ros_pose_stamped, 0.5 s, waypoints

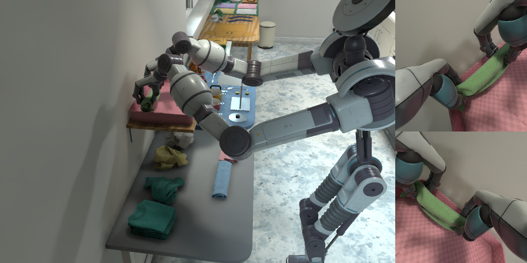R 902 -194 1149, 9 0 -100, 98 18 9, 14, tips 22 41 152, 30 74 154, 6 75 154. L 902 -33 1141, 9 1 -100, -98 16 -9, 11, tips 22 -42 152, 29 -74 154, 6 -74 154. Base. Camera 456 1285 1892, 13 -82 -56, -99 -15 -1
right_pose: {position: {x: 0.9025, y: -0.1937, z: 1.1489}, orientation: {x: 0.640, y: 0.767, z: 0.030, w: 0.036}}
right_gripper: {position: 0.0136}
right_thumb: {thumb_x: 0.0222, thumb_y: 0.0410, thumb_z: 0.1525}
right_index: {index_x: 0.0297, index_y: 0.0745, index_z: 0.1541}
right_middle: {middle_x: 0.0061, middle_y: 0.0754, middle_z: 0.1540}
left_pose: {position: {x: 0.9018, y: -0.0331, z: 1.1410}, orientation: {x: -0.646, y: 0.762, z: -0.027, w: 0.036}}
left_gripper: {position: 0.0114}
left_thumb: {thumb_x: 0.0219, thumb_y: -0.0424, thumb_z: 0.1523}
left_index: {index_x: 0.0294, index_y: -0.0739, index_z: 0.1538}
left_middle: {middle_x: 0.0063, middle_y: -0.0745, middle_z: 0.1536}
base: {forward: 0.0000, left: 0.0000, turn_left: 0.000}

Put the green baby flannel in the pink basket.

right_pose: {position: {x: 0.9031, y: -0.1940, z: 1.1474}, orientation: {x: 0.640, y: 0.767, z: 0.029, w: 0.037}}
right_gripper: {position: 0.0001}
right_thumb: {thumb_x: 0.0222, thumb_y: 0.0440, thumb_z: 0.1517}
right_index: {index_x: 0.0297, index_y: 0.0726, index_z: 0.1536}
right_middle: {middle_x: 0.0061, middle_y: 0.0745, middle_z: 0.1532}
left_pose: {position: {x: 0.9022, y: -0.0323, z: 1.1402}, orientation: {x: -0.646, y: 0.762, z: -0.026, w: 0.036}}
left_gripper: {position: 0.0000}
left_thumb: {thumb_x: 0.0220, thumb_y: -0.0451, thumb_z: 0.1516}
left_index: {index_x: 0.0295, index_y: -0.0722, index_z: 0.1533}
left_middle: {middle_x: 0.0063, middle_y: -0.0739, middle_z: 0.1534}
base: {forward: -0.0001, left: 0.0001, turn_left: 0.000}
